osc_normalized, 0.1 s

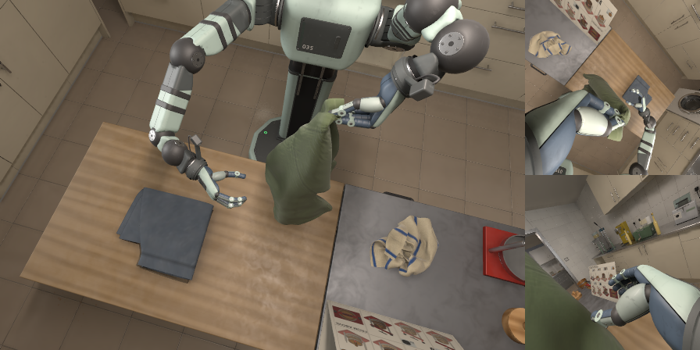R 622 -120 363, -27 95 -18, 96 27 0, 50, tips 13 8 105, 17 71 106, 3 70 105, -11 71 102. L 550 43 668, 11 -94 -32, -19 -34 92, 0, tips 17 -37 104, 19 -45 106, 4 -35 104, -10 -38 102. Base. Camera 889 -22 1142, -37 -6 -93, -24 97 3

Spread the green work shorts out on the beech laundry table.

[0.000, 0.000, 0.000, 0.000, 0.000, 0.000, -0.25, 0.000, 0.000, 0.000, 0.000, 0.000, 0.000, 0.000, 0.000, 0.000, 0.000, 0.000, 0.000, -0.016, 0.000, 0.003, -0.008, 0.069, 0.069, 1.00, 0.000, 0.000, 0.000, 0.000, 0.000, 0.000, 0.000, 0.000, 0.000, 0.000, 0.000, 0.000, 0.000, 0.000, 0.000]
